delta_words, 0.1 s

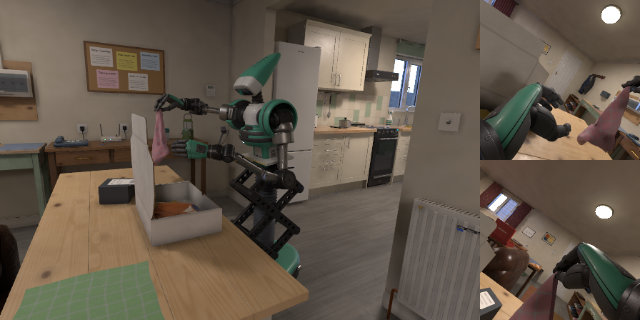R -388 42 1290, -60 58 -55, -42 -82 -40, 0, tips 14 46 123, 21 51 126, 5 48 125, -12 47 122, -28 49 109. L -259 193 1152, -80 17 57, 59 34 73, 42, tips 15 -18 125, 21 -75 125, 4 -76 125, -13 -76 122, -28 -77 109. Base. Camera 1205, 1 21 98, 100 -3 0

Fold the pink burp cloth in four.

R right 0t507533481i498477488m500490494r500500500l500500500 L right 1 down 8 away 3 tipaway 8 ccw 1 tipright 1 open 1t500500500i500500500m500500500r500501500l500500500 B500500500
